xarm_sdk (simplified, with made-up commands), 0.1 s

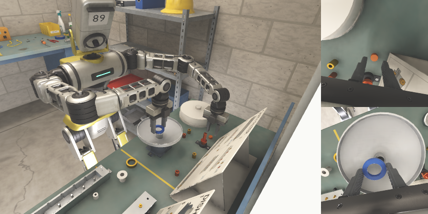R 408 49 140, 0 -1 -100, 7 100 -1, 53. L 553 301 47, 0 0 -100, 100 2 0, 34. Base. Camera 824 -459 668, -53 65 -54, 76 65 4
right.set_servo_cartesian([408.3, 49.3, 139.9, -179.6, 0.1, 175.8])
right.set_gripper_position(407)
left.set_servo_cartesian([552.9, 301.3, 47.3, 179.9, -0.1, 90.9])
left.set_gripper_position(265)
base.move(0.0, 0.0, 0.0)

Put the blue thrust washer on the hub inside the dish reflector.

right.set_servo_cartesian([403.6, 64.7, 124.9, -179.9, 0.1, 175.8])
right.set_gripper_position(330)
left.set_servo_cartesian([552.9, 301.1, 47.3, 179.9, -0.1, 90.9])
